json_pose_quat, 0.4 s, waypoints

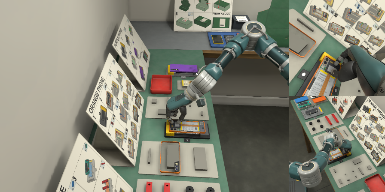R 561 -60 42, 0 -1 -100, 97 26 0, 4, tips 15 32 124, 16 60 125, 7 43 73, -10 40 65, -22 39 58. Base. Camera 379 825 833, 27 -76 -59, -94 -33 -2
{"arm": {"position": [0.561, -0.060, 0.042], "rotation": [0.001, 0.610, 0.792, -0.004], "gripper": 0.004, "thumb": [0.015, 0.032, 0.124], "index": [0.016, 0.060, 0.125], "middle": [0.007, 0.043, 0.073], "ring": [-0.010, 0.040, 0.065], "little": [-0.022, 0.039, 0.058]}, "base": [0.000, 0.000, 0.000]}

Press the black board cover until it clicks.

{"arm": {"position": [0.560, -0.061, 0.030], "rotation": [0.000, 0.610, 0.792, -0.005], "gripper": 0.010, "thumb": [0.015, 0.029, 0.125], "index": [0.015, 0.066, 0.126], "middle": [0.006, 0.043, 0.074], "ring": [-0.010, 0.040, 0.067], "little": [-0.021, 0.039, 0.060]}}
